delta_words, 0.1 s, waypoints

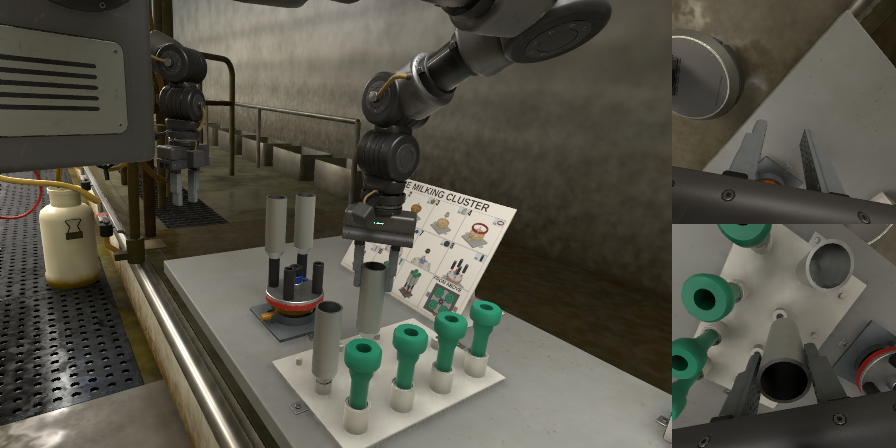R 84 286 646, 0 100 0, -98 0 20, 41. L -326 245 943, 0 100 0, 45 0 89, 35. Base. Camera 460, 2 29 96, 100 -7 0

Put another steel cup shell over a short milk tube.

R left 25 up 56 away 47 tipaway 0 close 10 L down 1 tipaway 0 B500500500
